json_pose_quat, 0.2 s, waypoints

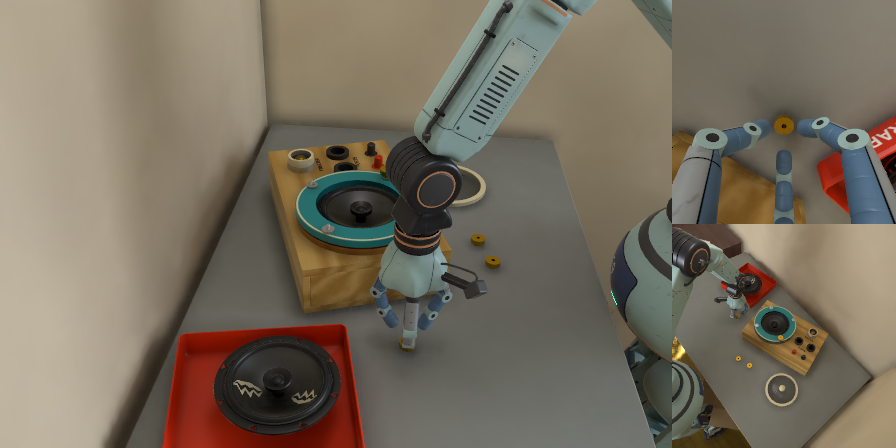R 405 251 43, 0 0 -100, 76 65 0, 33, tips 0 -24 146, 21 12 147, -22 13 146. Base. Camera 318 918 688, 23 -78 -58, -96 -28 1
{"arm": {"position": [0.405, 0.251, 0.043], "rotation": [0.000, -0.419, -0.908, -0.001], "gripper": 0.033, "thumb": [0.000, -0.024, 0.146], "index": [0.021, 0.012, 0.147], "middle": [-0.022, 0.013, 0.146]}, "base": [0.000, 0.000, 0.000]}

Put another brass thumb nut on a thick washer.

{"arm": {"position": [0.405, 0.251, 0.040], "rotation": [0.000, -0.403, -0.915, -0.001], "index": [0.022, 0.012, 0.146]}}
